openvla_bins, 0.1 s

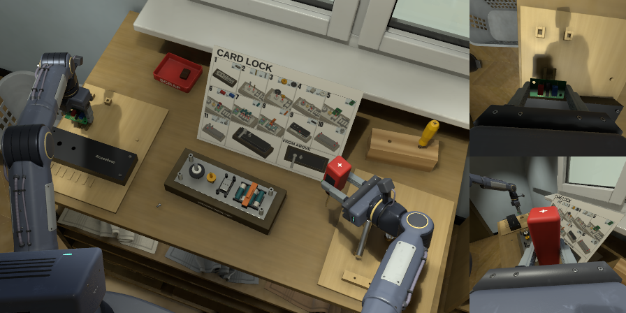R 230 53 1270, -64 -47 61, 74 -58 33, 42. L -458 -123 1600, -1 49 87, 94 30 -15, 69. Base. Camera 1413, 1 -49 -87

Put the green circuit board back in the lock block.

128 128 128 128 128 128 74 132 129 126 128 128 128 137 128 128 128
